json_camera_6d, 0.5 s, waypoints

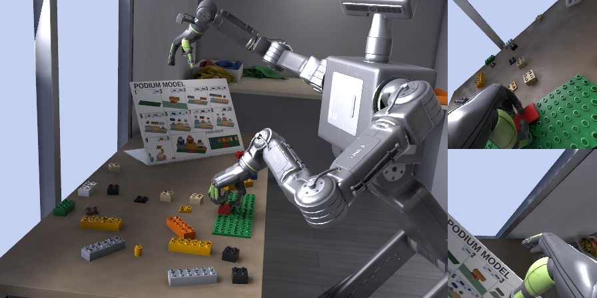R -155 -312 1910, -6 96 28, -70 -24 67, 96, tips 15 -13 123, 24 106 124, 6 106 125, -10 40 67, -21 39 60. L 3 160 1413, -6 96 28, 99 9 -9, 4, tips 17 -31 107, 19 -57 108, 6 -44 74, -10 -41 66, -21 -39 59. Base. Camera 1293, 6 -96 -27
{"right": {"position": [-0.155, -0.312, 1.910], "rotation": [-0.708, 0.156, -0.688, -0.703, -0.238, 0.670], "gripper": 0.096, "thumb": [0.015, -0.013, 0.123], "index": [0.024, 0.106, 0.124], "middle": [0.006, 0.106, 0.125], "ring": [-0.010, 0.040, 0.067], "little": [-0.021, 0.039, 0.060]}, "left": {"position": [0.003, 0.160, 1.413], "rotation": [0.110, -0.274, 0.955, 0.992, 0.092, -0.088], "gripper": 0.004, "thumb": [0.017, -0.031, 0.107], "index": [0.019, -0.057, 0.108], "middle": [0.006, -0.044, 0.074], "ring": [-0.010, -0.041, 0.066], "little": [-0.021, -0.039, 0.059]}, "base": [0.000, 0.000, 0.000]}

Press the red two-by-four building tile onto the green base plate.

{"right": {"position": [-0.154, -0.313, 1.910], "rotation": [-0.708, 0.156, -0.689, -0.703, -0.238, 0.670], "gripper": 0.096, "thumb": [0.015, -0.013, 0.123], "index": [0.024, 0.106, 0.124], "middle": [0.006, 0.106, 0.125], "ring": [-0.010, 0.040, 0.066], "little": [-0.021, 0.039, 0.060]}, "left": {"position": [0.006, 0.180, 1.418], "rotation": [0.110, -0.274, 0.955, 0.992, 0.092, -0.088], "gripper": 0.000, "thumb": [0.017, -0.038, 0.107], "index": [0.019, -0.051, 0.107], "middle": [0.006, -0.044, 0.074], "ring": [-0.010, -0.041, 0.066], "little": [-0.021, -0.039, 0.059]}, "base": [0.000, 0.000, 0.000]}
